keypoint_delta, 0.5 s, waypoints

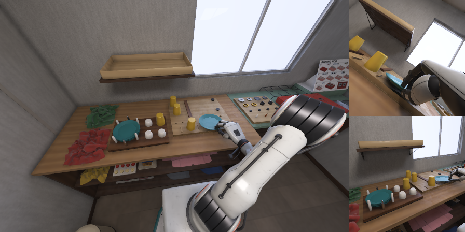R 325 678 545, -23 71 67, -22 -70 67, 0, tips 21 59 176, 34 79 178, 9 80 177, -14 60 80, -31 59 72. Base. Head -8 45. Camera 1590, 0 70 71, 100 0 0

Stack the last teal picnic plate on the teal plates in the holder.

R507501483482435552486427541t503526489i496484493m499488494r500502499l501500500 B500500500
